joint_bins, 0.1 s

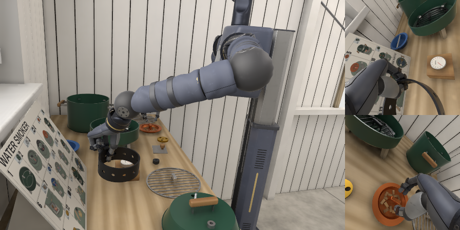R joints -1 38 -27 127 18 -71 25, 410 -173 816, 0 0 -100, 95 31 0, 35, tips 15 22 124, 23 72 126, 7 72 125, -10 40 66, -21 39 60. L joints 61 85 -85 101 103 -33 -32, 468 414 875, 0 0 -100, -81 58 0, 0, tips 15 -42 124, 23 -52 125, 7 -52 124, -10 -42 56, -22 -42 51. Torso joints 717. Base. Camera 255 1116 1251, 3 -95 -30, -99 -6 8

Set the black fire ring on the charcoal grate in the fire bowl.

128 128 128 128 128 128 128 91 128 128 128 128 128 128 128 128 128 128 128 128 128 128 128 131 120 130 135 103 125 160 0 128 128 128 128 128 128 128 128 128 128 128 128 128 128 128 128 128 128 128
